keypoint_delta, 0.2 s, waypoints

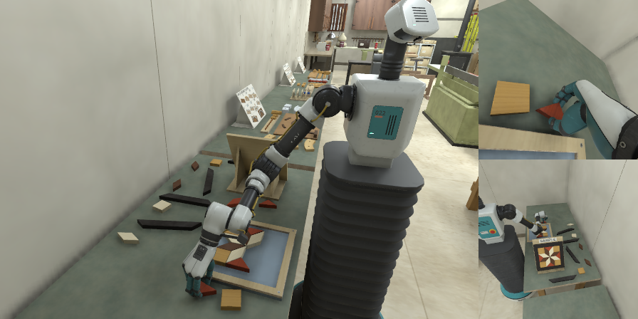R -101 723 609, 0 100 0, -55 0 -84, 29, tips 15 25 124, 24 69 125, 6 69 125, -10 40 62, -21 39 57. Base. Camera 745, 1 43 90, 100 -1 0

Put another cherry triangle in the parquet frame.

R500498500492501487509501512t501513497i499493498m500493498r500500497l500501498 B500500500
